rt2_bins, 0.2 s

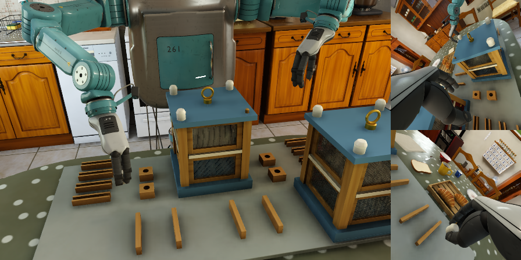R 650 -222 176, 0 0 -100, 98 21 0, 14, tips 15 31 124, 21 60 126, 4 60 125. L 447 288 285, 0 0 -100, -63 77 0, 59, tips 15 -10 124, 21 -84 125, 4 -84 125. Base. Camera 1233 -149 591, -87 14 -48, 17 98 -3

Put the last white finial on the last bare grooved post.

0 118 157 148 126 128 144 254 128 128 128 128 130 128 129 129 129 128 128 128 128 128 128 96 128 128 128 128 128 128 128 128 128 128 128 128
